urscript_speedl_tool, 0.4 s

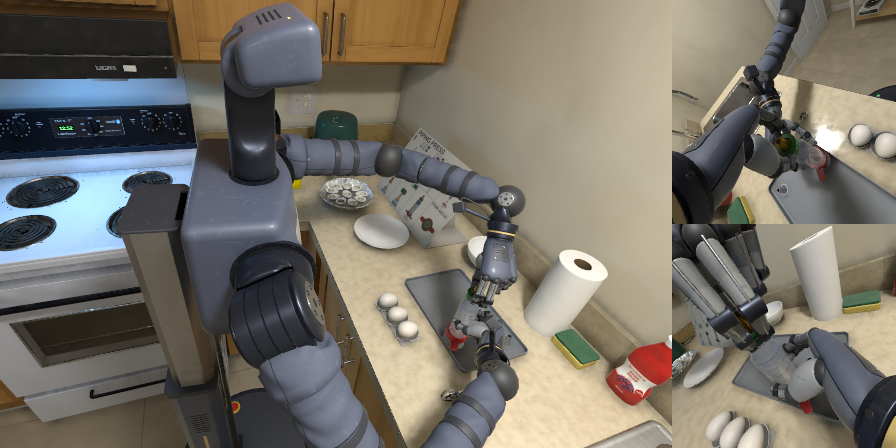R 383 698 563, -36 47 81, 91 0 40, 40, tips 15 19 124, 23 74 125, 6 75 125, -10 42 56, -22 41 51. L 382 607 567, -3 100 1, 17 0 99, 31, tips 16 -24 124, 24 -71 125, 6 -70 125, -10 -43 56, -22 -42 51. Base. Camera 1719, 5 61 79, 100 -9 0

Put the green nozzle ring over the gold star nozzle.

speedl(in_tool([0.000, 0.000, 0.000, 0.00, 0.00, 0.00]), a=5) # right
rq_move(188) # right
set_thumb([0.000, 0.000, 0.000]) # right
set_index([0.000, 0.000, 0.000]) # right
set_middle([0.000, 0.000, 0.000]) # right
set_ring([0.000, 0.000, 0.000]) # right
set_little([0.000, 0.000, 0.000]) # right
speedl(in_tool([0.000, -0.002, -0.002, -0.02, 0.00, 0.88]), a=5) # left
rq_move(208) # left
set_thumb([-0.002, 0.051, 0.013]) # left
set_index([0.003, -0.027, 0.006]) # left
set_middle([0.000, -0.022, 0.006]) # left
set_ring([0.000, 0.000, 0.000]) # left
set_little([0.000, 0.000, 0.000]) # left
set_base([0.000, 0.000, 0.000])
